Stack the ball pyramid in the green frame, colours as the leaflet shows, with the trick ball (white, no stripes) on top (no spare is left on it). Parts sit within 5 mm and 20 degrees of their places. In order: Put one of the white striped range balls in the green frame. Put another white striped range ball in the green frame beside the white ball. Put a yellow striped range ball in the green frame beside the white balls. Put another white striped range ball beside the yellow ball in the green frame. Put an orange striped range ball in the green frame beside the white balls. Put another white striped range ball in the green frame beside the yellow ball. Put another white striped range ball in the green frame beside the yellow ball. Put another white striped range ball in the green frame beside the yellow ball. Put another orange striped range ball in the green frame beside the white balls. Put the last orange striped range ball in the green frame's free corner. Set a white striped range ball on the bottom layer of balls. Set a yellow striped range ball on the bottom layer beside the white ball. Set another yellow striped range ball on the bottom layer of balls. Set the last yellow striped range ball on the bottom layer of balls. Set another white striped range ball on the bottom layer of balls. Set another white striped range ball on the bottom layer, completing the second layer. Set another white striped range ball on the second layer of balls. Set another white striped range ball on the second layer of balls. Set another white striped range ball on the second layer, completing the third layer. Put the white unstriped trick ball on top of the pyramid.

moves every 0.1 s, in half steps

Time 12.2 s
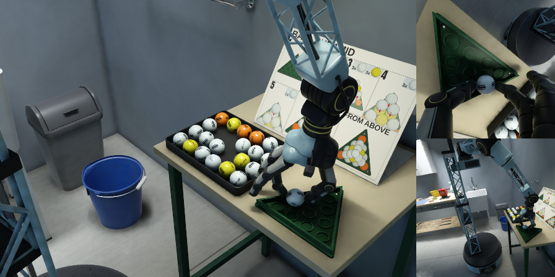C535 R549675446487599504405486528038t500469676i530594676m500530678r470595676e505510405

R501504502
Rt500499500
Rt500499500m500501500
Rt500497500i500502499m500503500r500502499
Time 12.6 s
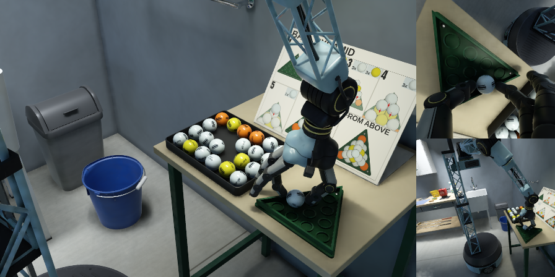C535 R549675446487599504405486529041t500467676i530594676m500531678r470595676e505511406

hold
Ri500511495r500511495
Rt500498500i500515492r500516491
R500496500i500520488r500516490
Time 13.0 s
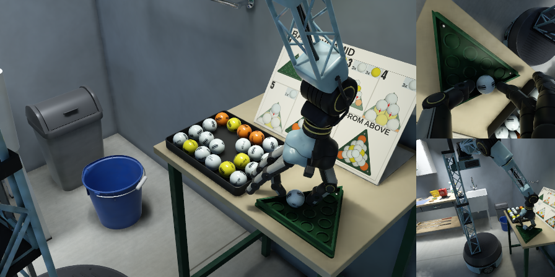C535 R549675446487599504405486529046t500465676i530604671m500534678r470605671e505511406

R498486501i500518488r500516489
R496468505r500513491e498474489
R489452513500498500500i500507494r500509493
R476444530501494502500i500503497r500504496
